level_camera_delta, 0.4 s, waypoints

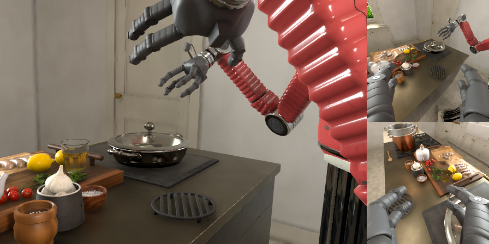R -31 75 1091, -65 58 -49, -59 2 81, 80, tips 18 -51 147, 18 45 147, -18 45 147, -18 -45 147. L 3 -26 503, -26 39 89, 96 -2 29, 126, tips 18 74 147, 18 -74 147, -18 -74 147, -18 74 147. Camera 379, 1 17 99, 100 -4 0

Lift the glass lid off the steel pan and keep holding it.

R485548585504531491476t500513499i500479497m500479497r500521497 L500500500
